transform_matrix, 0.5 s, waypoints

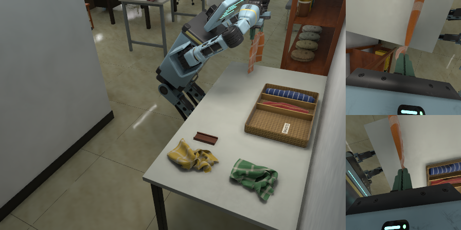R 401 62 1097, 1 5 -100, 100 0 1, 2. L 406 278 1072, 10 -20 -97, -100 -2 -9, 2. Base. Camera 811 -1714 1825, -41 69 -60, 88 47 -7
right matrix: 0.001 1.000 0.008 0.401 0.999 -0.001 0.051 0.062 0.051 0.008 -0.999 1.097; gripper: 0.002
left matrix: -0.003 -0.995 0.096 0.406 -0.979 -0.017 -0.203 0.278 0.204 -0.095 -0.974 1.072; gripper: 0.002
base: 0.000 0.000 0.000

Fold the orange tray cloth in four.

right matrix: -0.008 0.998 0.058 0.424 1.000 0.007 0.029 0.062 0.028 0.058 -0.998 1.061; gripper: 0.000
left matrix: -0.007 -0.992 0.124 0.433 -0.987 -0.013 -0.161 0.277 0.161 -0.123 -0.979 1.039; gripper: 0.000
